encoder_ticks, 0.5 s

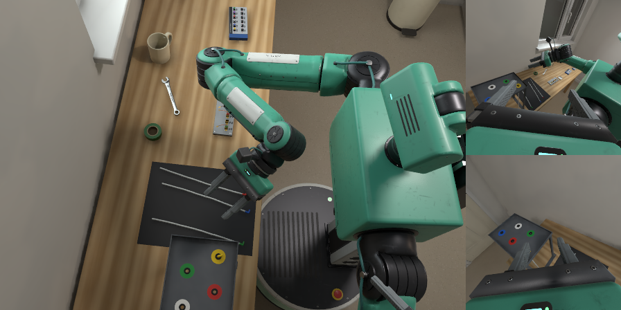R joints 79 11 -63 133 -138 99 65, 444 95 449, 65 51 -55, 62 -79 0, 58. L joints 15 66 75 140 -37 90 21, 205 317 596, 53 -77 -35, -81 -58 6, 110. Torso joints 630. Camera 462 369 1364, -5 -40 -92, -100 -2 6
2942,2172,1334,3560,478,3172,2782,58,2213,2801,2901,3641,1624,3069,2290,110,630

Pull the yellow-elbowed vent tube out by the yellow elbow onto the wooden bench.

3042,2050,1107,3451,429,3144,3014,58,2213,2789,2904,3651,1625,3074,2292,110,636
